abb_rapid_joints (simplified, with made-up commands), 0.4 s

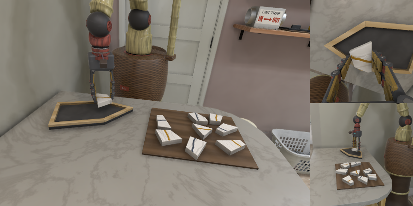R joints -10 21 18 115 -1 26 145, 496 79 83, -1 -1 -100, 72 -70 0, 56. Torso joints 292. Base. Camera 1044 516 432, -82 -30 -48, -39 92 9
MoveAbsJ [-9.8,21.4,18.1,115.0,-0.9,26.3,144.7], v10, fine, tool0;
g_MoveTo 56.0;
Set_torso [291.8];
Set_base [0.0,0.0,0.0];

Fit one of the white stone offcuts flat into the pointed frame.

MoveAbsJ [-9.8,20.9,18.9,115.8,-1.6,25.2,158.2], v30, fine, tool0;
g_MoveTo 50.4;
Set_base [0.2,0.1,0.0];
